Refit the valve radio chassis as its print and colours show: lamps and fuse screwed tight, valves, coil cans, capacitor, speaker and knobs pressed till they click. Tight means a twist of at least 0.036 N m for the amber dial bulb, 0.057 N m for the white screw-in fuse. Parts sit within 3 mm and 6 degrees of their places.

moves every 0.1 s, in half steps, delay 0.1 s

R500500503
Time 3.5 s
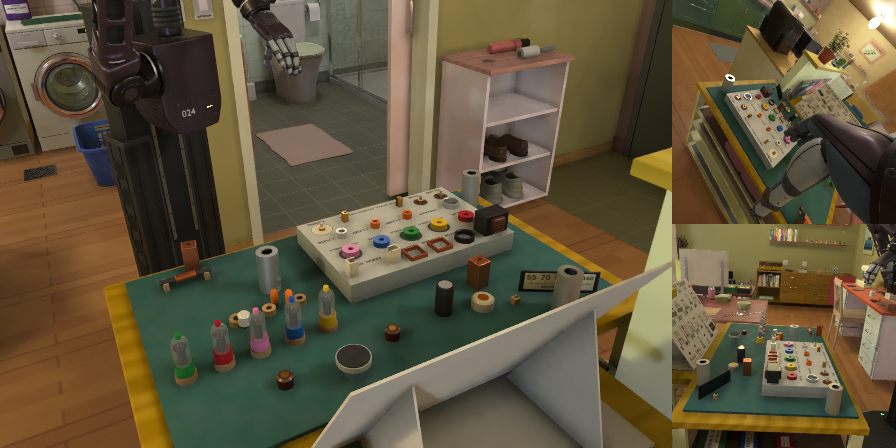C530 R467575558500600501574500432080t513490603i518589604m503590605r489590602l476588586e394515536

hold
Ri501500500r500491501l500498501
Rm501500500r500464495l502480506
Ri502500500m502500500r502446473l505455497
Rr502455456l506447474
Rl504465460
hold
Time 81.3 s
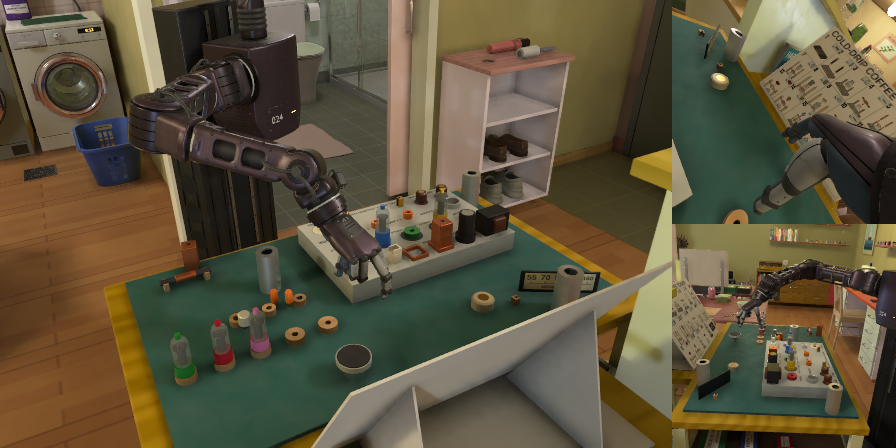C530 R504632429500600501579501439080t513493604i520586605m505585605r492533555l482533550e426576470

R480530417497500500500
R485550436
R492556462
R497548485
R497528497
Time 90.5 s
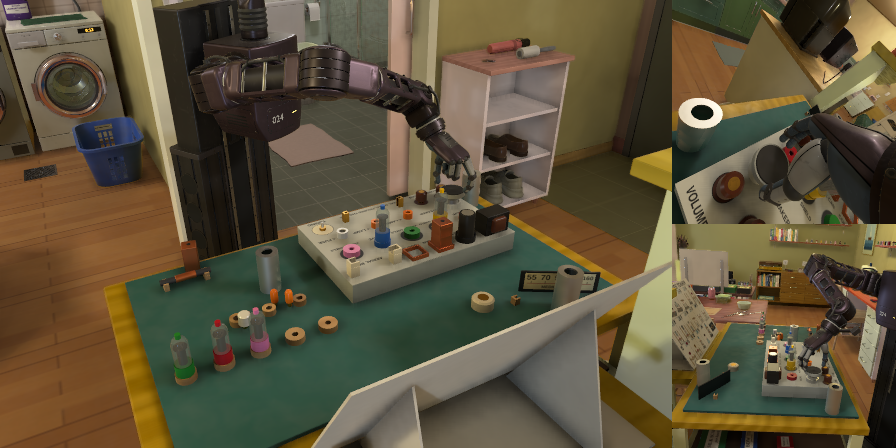C530 R559635529500600500579500439054t513505604i520573606m506572606r491534553l482533548e492565502

Rt500510500i500490500m500495500l500500501
Rt500503500m500496500
R499500502t500503500
Rt500506499i499496499m500494499
Rt500501500i500500499m500499500
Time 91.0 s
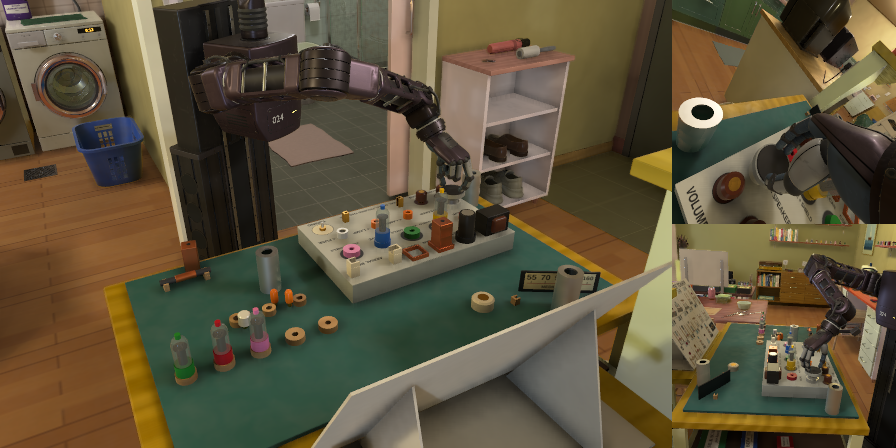C530 R559635529500600500579500439032t513516605i520561606m505562606r491534555l482533550e492566502

Ri500501500
R499502502
Rt500499500
R500510503
R499518504
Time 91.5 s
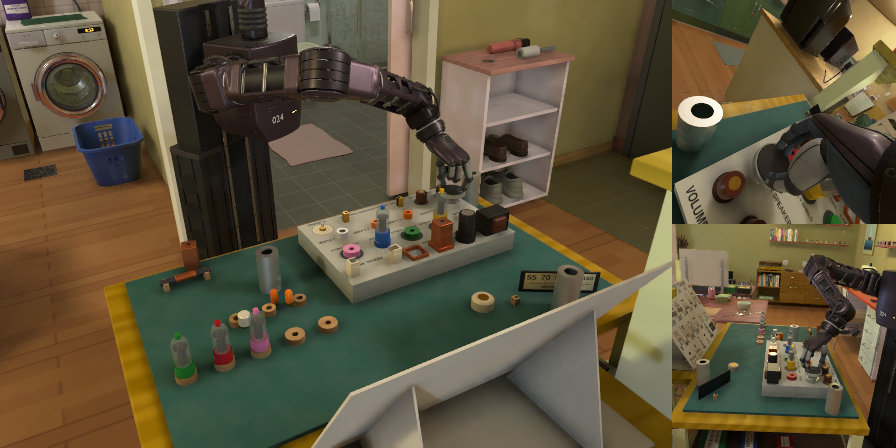C530 R559636529500600500579500439031t513517604i520561605m505561605r491534555l482533550e493566502

R499524504
R497532503
Ri500499500
R500532503
Rt500500501
Rt501506500i500496500m500497500l500500499
R500530503t501509499i500495499m500496499r500500498
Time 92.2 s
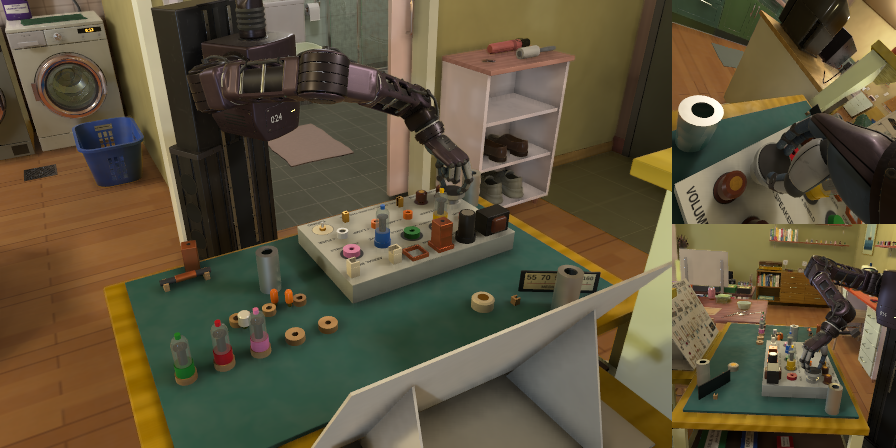C530 R559637529501600500579499438031t512518604i520562605m505562605r491534555l482533550e493567502

R500516503t501506499i500496499m500497499r500500499e503498505
R500498503t500501500i500498500m500499500r501500500l501500500
R500474500t500498501i500499500m500504501r500500501l501500501
R496450499t500495501
R486428491r500500501
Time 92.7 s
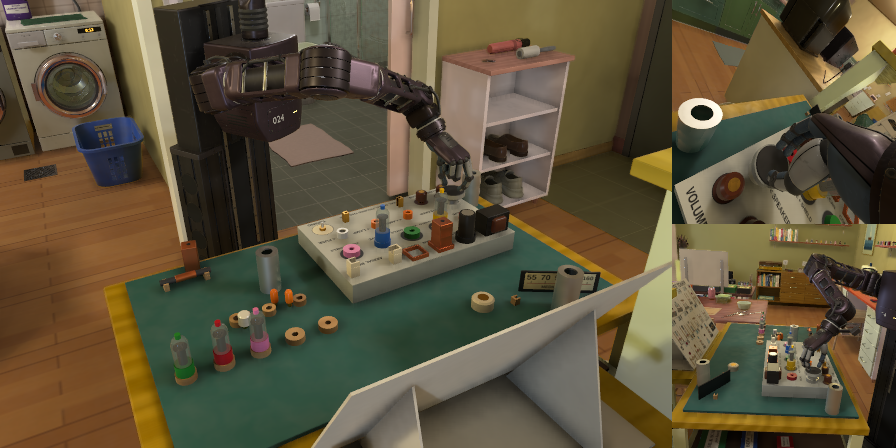C530 R559632529500600500579500439030t512518604i520561605m505562605r492534555l482533550e492563501

R474422481i500501500
R457432465e449436474
R444448449e436434468
R431468439e426456455
R427486435e421482445
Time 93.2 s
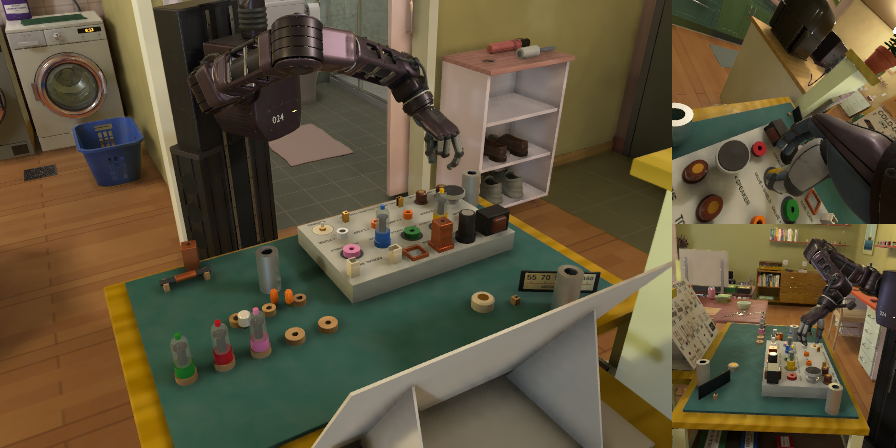C530 R547617519500600500579500439033t513516604i520562605m505563605r492534555l482533550e477550493

R424496432
R422500431499500502500
R422500434
R427500438
R441500449
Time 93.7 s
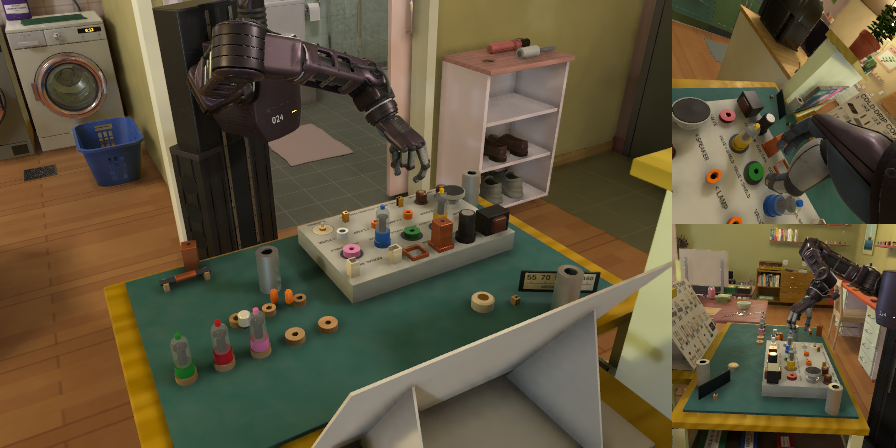C530 R527617501500600500579500439033t513516604i520562605m505563605r492534555l482533550e454551479

R460500464
R480500484
hold
hold
hold
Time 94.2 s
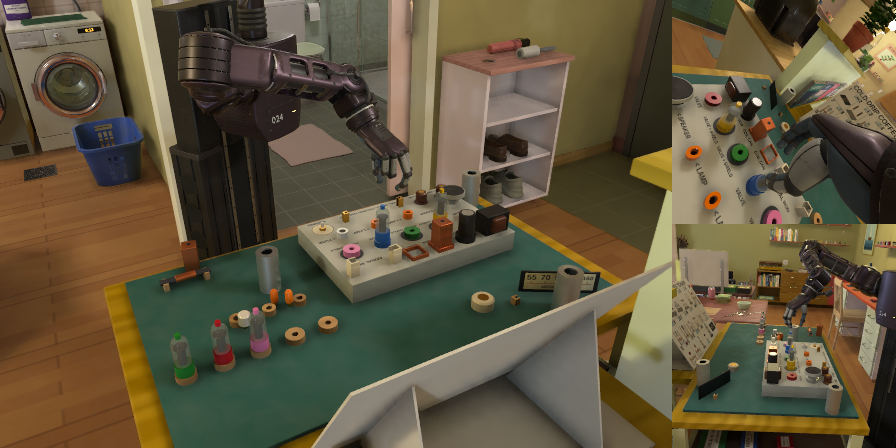C530 R522617496500600500579500439033t513516604i520562605m505563605r492534555l482533550e447553476

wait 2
B502503498
B507513494
B515527487
B523540482
B528548478
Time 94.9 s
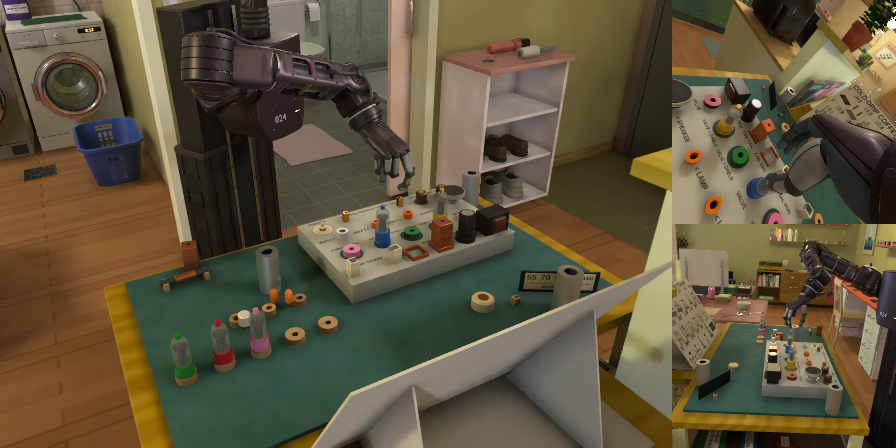C530 R526617497500600500577500437033t513516604i520562605m505563605r492534555l482533550e454553481

B529551477
R501500498 B526546478
B522539482
B514525488
B506511495
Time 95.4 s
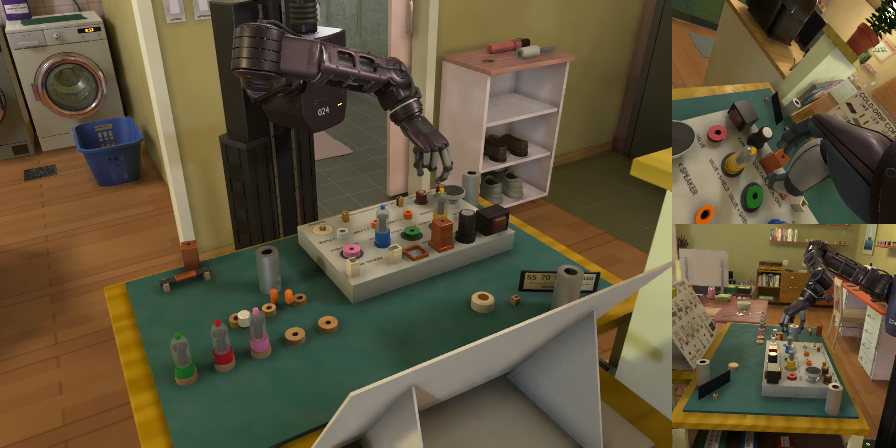C530 R544617503500600500573500431033t513516604i520562605m505563605r492534555l482533550e468553491

hold
hold
hold
hold
hold
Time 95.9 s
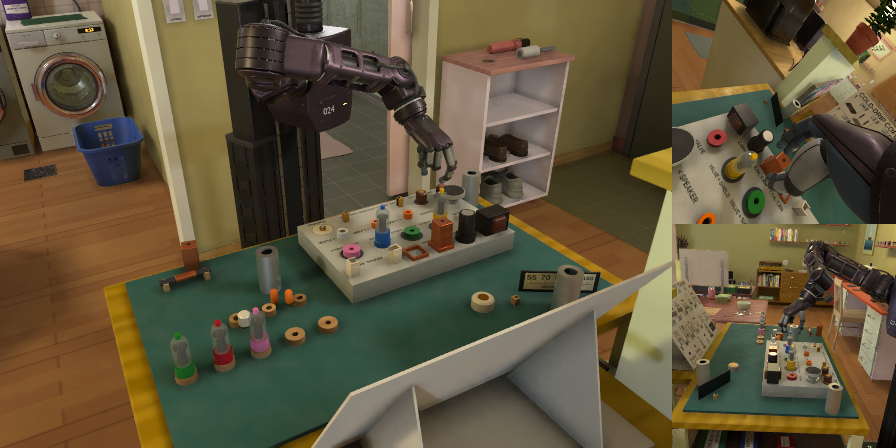C530 R544617502500600500572500431033t513516604i520562605m505563605r492534555l482533550e468553491

hold
hold
hold
hold
hold
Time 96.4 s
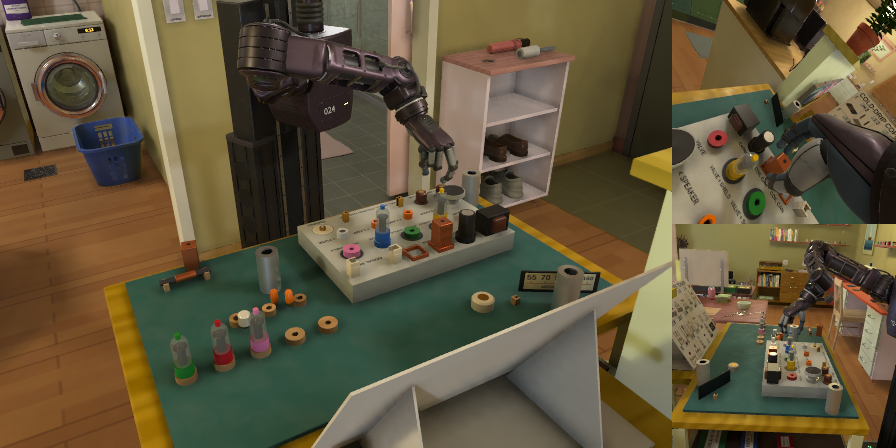C530 R545617503500600500572500431033t513516604i520562605m505563605r492534555l482533550e468553491

R500500503e503496497
Re505494497
Re505490497
Re505490497
R500500503e505488497
Re507488495
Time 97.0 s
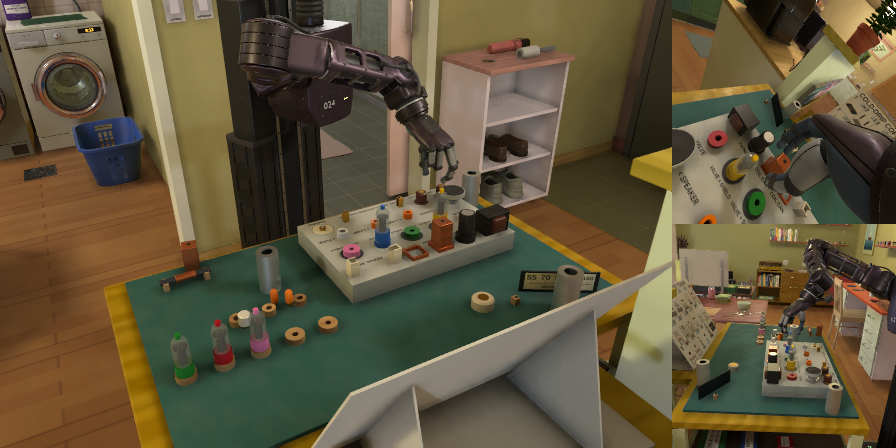C530 R545617503500600500572500431033t513516604i520562605m505563605r492534555l482533550e470550491

Re507486495
Re509486495
Re509484495
Re509484495
Re509484495
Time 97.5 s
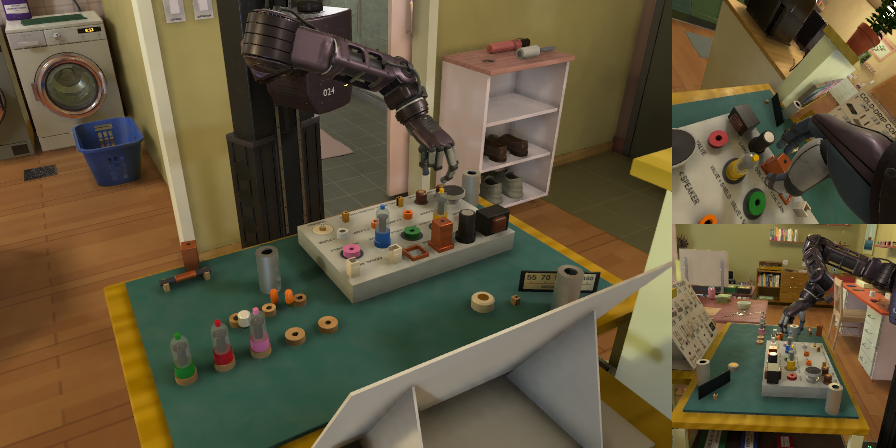C530 R545617503500600500572500431033t513516604i520562605m505563605r492534555l482533550e472546489

Re511484496
Re511484496
Re511486496
R500500503e511486496
Re511486496
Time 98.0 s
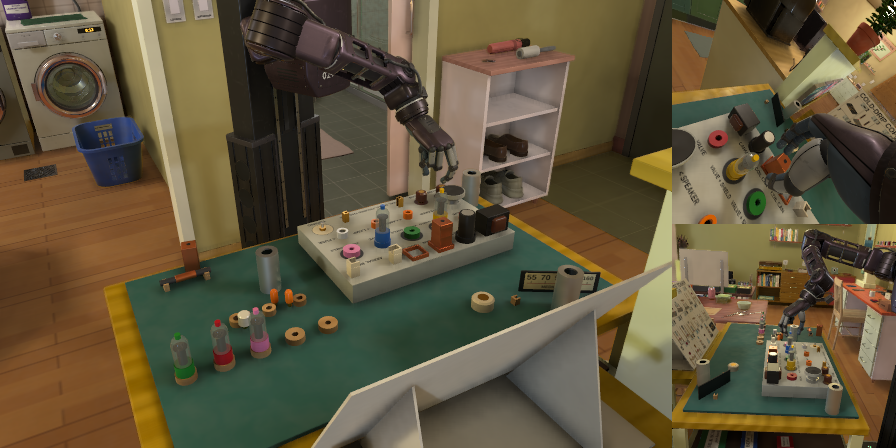C530 R545617503500600500572500431033t513516604i520562605m505563605r492534555l482533550e475542488

Re511484496
Re510484498
Re510486498
Re511486499
Re511484499
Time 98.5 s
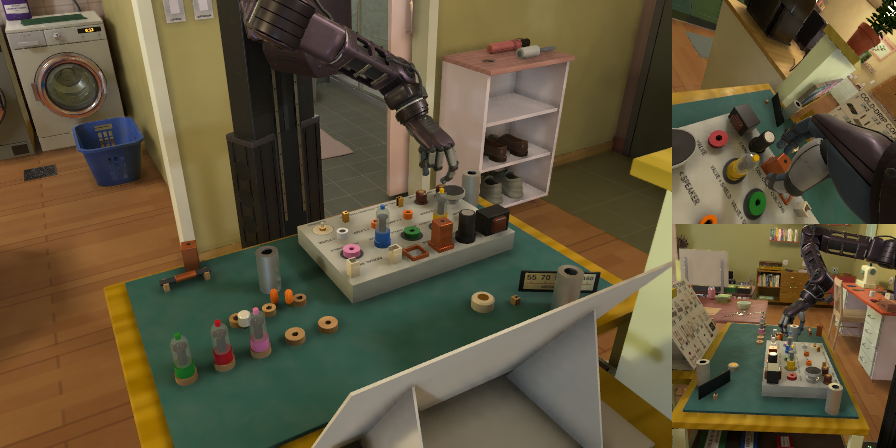C530 R545617503500600500572500431033t513516604i520562605m505563605r492534555l482533550e478538488

Re510486500
Re510486500
Re508488499
Re509484502
R500498503e509488502
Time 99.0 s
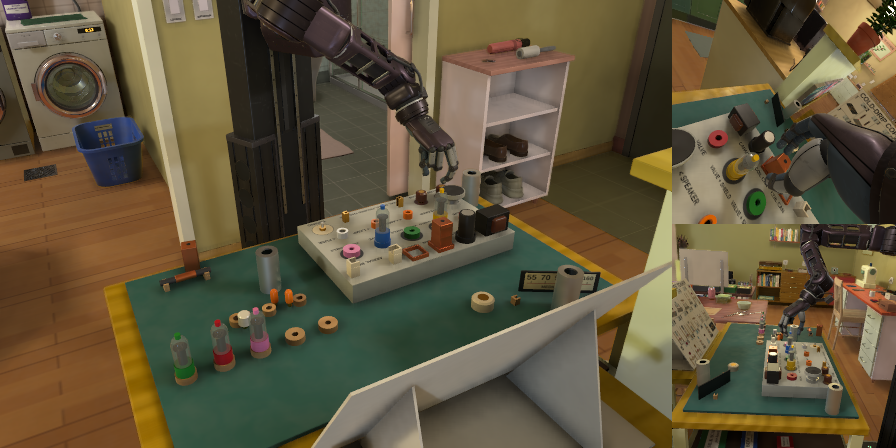C530 R545617503500600500572500431033t513516604i520562605m505563605r492534555l482533550e481534488

Re506490502
hold
hold
hold
hold
hold
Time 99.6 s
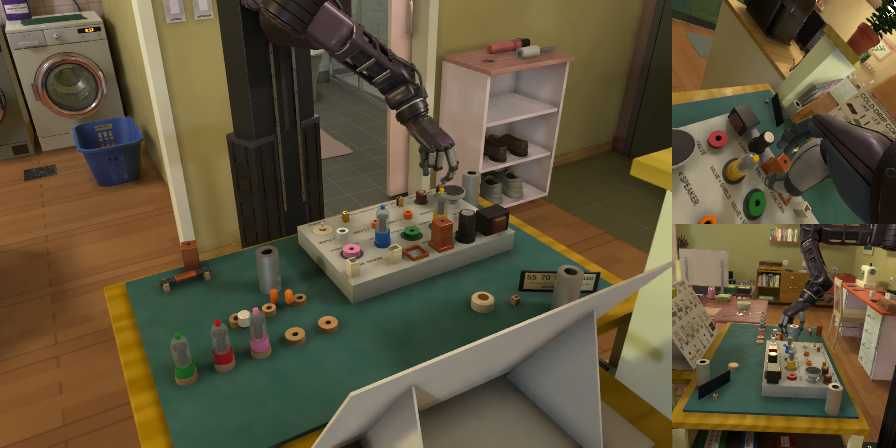C530 R545617503500600500572500431033t513516604i520562605m505563605r492534555l482533550e482533488

hold
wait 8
R476498488500504500500t500498500i500502500m500502500
R449500471500510500500e423526483
R422500454500516500500t500498500e382542480
R405500443500520500500e374534490
